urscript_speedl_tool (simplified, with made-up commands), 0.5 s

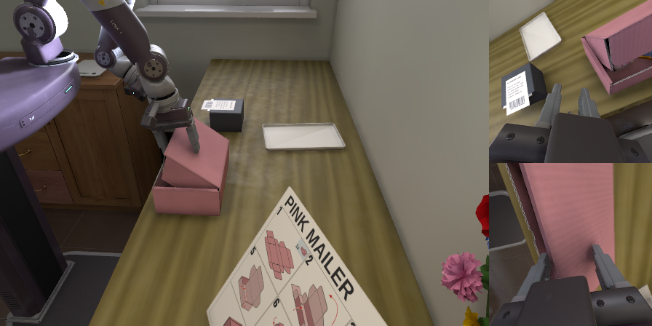R -161 462 735, 16 99 5, 99 -16 -6, 67. L -218 448 967, 77 63 -11, -47 44 -76, 30. Base. Camera 1383, 0 57 82, 100 1 0

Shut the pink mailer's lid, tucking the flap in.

right: speedl(in_tool([0.000, -0.023, 0.027, -0.31, 0.12, -0.02]), a=5)
right: rq_move(74)
left: speedl(in_tool([-0.097, -0.126, -0.019, 0.24, 0.05, 0.87]), a=5)
left: rq_move(174)
set_base([0.000, 0.000, 0.000])
